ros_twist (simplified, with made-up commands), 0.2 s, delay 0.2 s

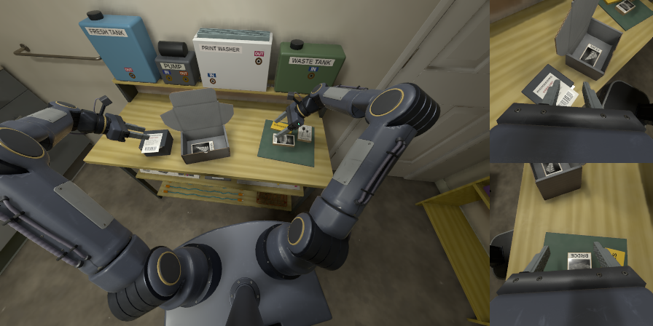R 550 -280 117, 16 60 -79, 97 -26 0, 86. L 584 297 173, 27 -62 -74, -90 -43 4, 44. Base. Camera 41 -14 674, 53 -11 -84, -21 -98 0

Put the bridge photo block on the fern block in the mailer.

right_twist: {linear: {x: -0.001, y: -0.073, z: -0.120}, angular: {x: 0.02, y: 0.00, z: -0.14}}
right_gripper: {position: 0.086}
left_twist: {linear: {x: 0.000, y: 0.000, z: 0.000}, angular: {x: 0.00, y: 0.00, z: 0.00}}
left_gripper: {position: 0.044}
cmd_vel: {linear: {x: 0.000, y: 0.000}, angular: {z: 0.00}}
